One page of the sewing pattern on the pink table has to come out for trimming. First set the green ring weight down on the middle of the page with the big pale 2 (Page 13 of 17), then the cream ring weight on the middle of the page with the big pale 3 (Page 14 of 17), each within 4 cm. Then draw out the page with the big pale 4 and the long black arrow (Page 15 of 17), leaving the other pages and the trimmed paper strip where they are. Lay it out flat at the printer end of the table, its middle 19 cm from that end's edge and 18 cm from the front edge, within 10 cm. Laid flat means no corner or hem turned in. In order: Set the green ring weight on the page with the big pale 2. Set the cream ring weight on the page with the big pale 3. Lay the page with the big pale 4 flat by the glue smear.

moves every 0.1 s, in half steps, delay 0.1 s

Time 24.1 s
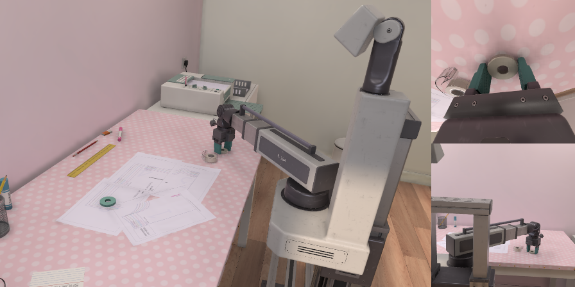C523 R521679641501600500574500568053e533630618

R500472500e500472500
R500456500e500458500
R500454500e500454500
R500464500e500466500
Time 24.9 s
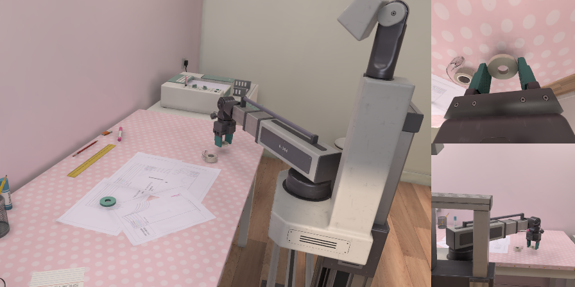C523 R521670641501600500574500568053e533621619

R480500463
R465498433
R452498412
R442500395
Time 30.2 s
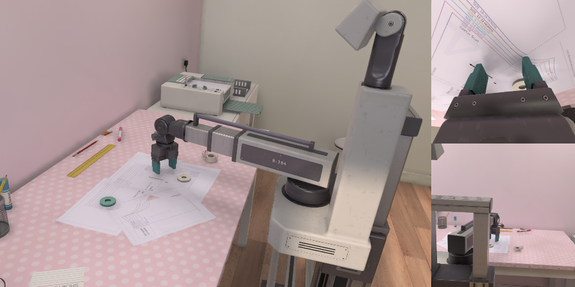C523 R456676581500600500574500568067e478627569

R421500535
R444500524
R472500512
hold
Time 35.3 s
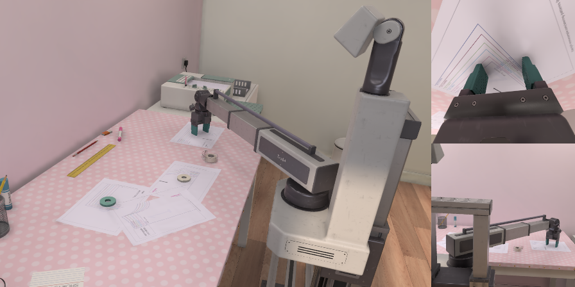C523 R498679695499600501573500568067e510631672

R615500509
R612500501
R612500492
R605500489500500500500
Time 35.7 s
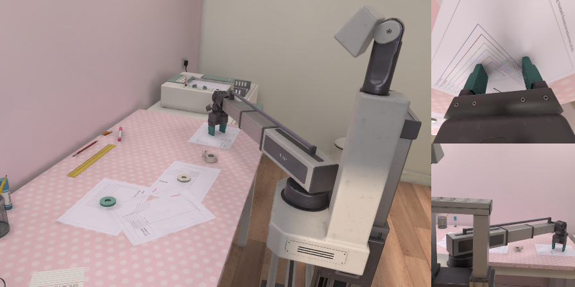C523 R520679696499600501573500568067e529631672

R588500487
R562500491
R531500493
R512500497
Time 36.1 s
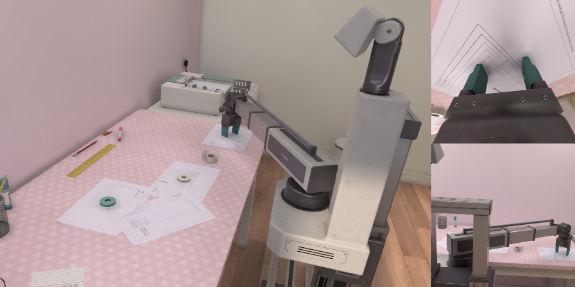C523 R533679694499600501573500568067e541631669

hold
hold
hold
R496496498
R497484499e498484497
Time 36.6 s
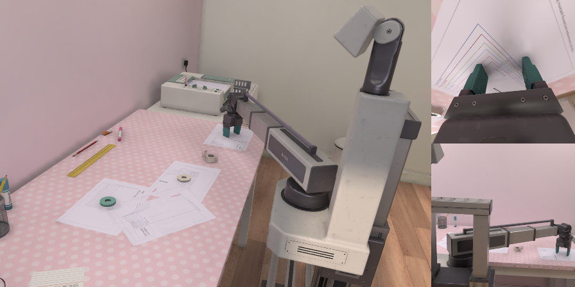C523 R534679694499600501574500568067e541631669

R497466499e498466497
R499448498e499454498
R499438498e501450497
R499436498e501450497
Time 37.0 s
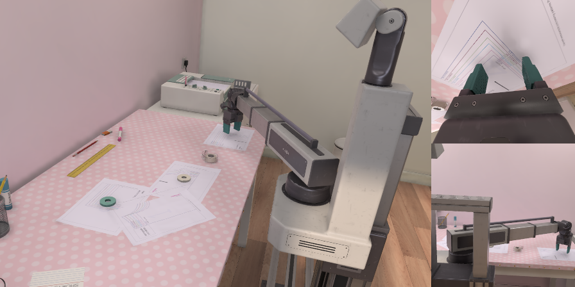C523 R534671694499600501574500568067e541623669

R500438500e499450498
R500440500e499450498
R500448500e500450500
R500466500e500466500
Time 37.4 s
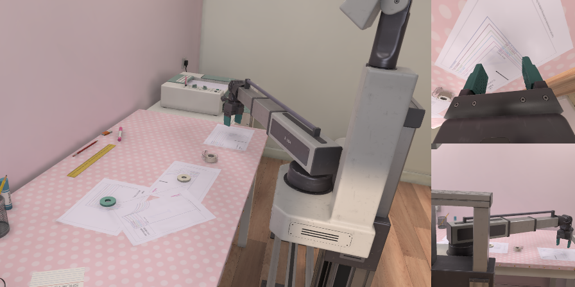C523 R534661694499600501573500568067e541613669

hold
hold
hold
hold
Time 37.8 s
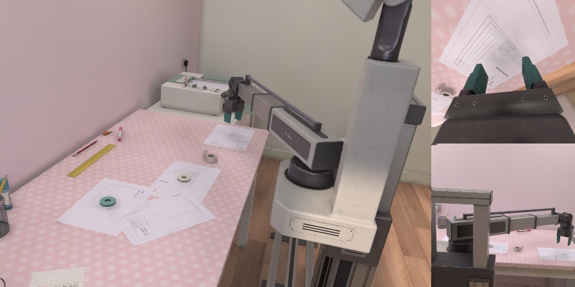C523 R534660694499600501573500568067e541611669

hold
hold
hold
hold
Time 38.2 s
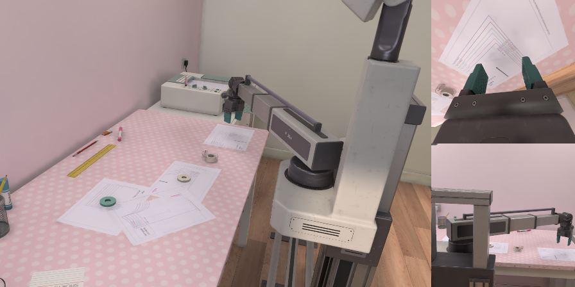C523 R534660694499600501573500568067e541611669

hold
hold
hold
hold
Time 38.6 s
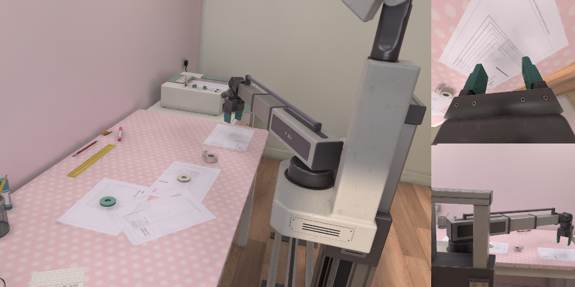C523 R534660694499600501573500568067e541611669

done
